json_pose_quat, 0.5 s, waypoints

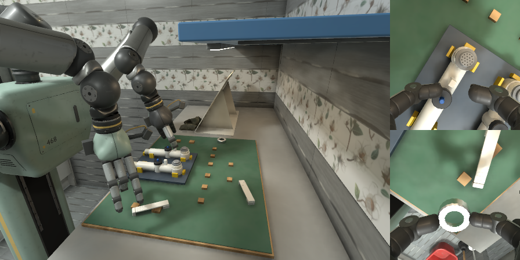R 406 -149 84, 1 1 -100, 71 -70 0, 32, tips 0 -26 129, 23 82 143, 0 23 131, -23 80 145. L 470 106 76, 34 10 -93, 45 -89 7, 28, tips 0 24 129, 23 -101 130, 0 -21 130, -23 -99 132. Base. Camera 684 -533 397, -20 91 -37, 98 20 -2
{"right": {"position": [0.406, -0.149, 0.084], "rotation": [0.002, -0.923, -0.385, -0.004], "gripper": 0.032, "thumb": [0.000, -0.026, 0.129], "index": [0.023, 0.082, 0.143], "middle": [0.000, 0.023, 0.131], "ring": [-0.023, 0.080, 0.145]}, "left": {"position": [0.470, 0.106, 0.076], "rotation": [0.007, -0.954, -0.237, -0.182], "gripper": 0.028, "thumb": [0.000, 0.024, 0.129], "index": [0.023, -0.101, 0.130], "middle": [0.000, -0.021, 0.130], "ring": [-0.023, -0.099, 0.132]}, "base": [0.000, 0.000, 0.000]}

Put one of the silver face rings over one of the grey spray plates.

{"right": {"position": [0.482, -0.026, 0.088], "rotation": [0.001, -0.923, -0.385, -0.002], "gripper": 0.017, "thumb": [0.000, -0.021, 0.127], "index": [0.023, 0.078, 0.145], "middle": [0.000, 0.014, 0.127], "ring": [-0.023, 0.078, 0.145]}, "left": {"position": [0.407, 0.095, 0.079], "rotation": [-0.059, -0.766, -0.627, -0.130], "gripper": 0.029, "index": [0.023, -0.102, 0.129], "middle": [0.000, -0.023, 0.131], "ring": [-0.023, -0.102, 0.130]}}
